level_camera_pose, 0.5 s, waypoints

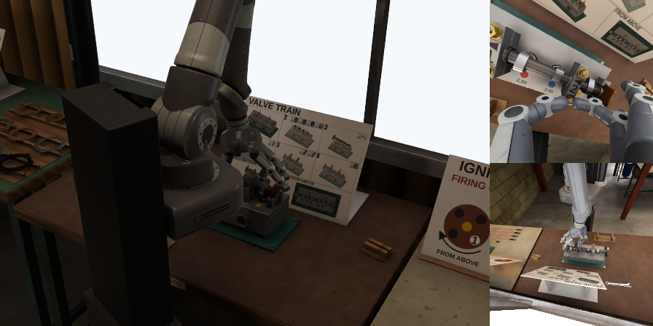R 12 918 1457, 17 99 -2, 98 -17 -14, 6, tips 0 -17 158, 30 97 175, 0 12 160, -30 103 173. Base. Camera 1078, 0 51 86, 100 0 0
R503730614517599498598483486006t500500500i500500500m500500500r500500500 B500500500

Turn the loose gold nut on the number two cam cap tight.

R503730614515599492586483453000t500506497i500499500m500493496r500497501
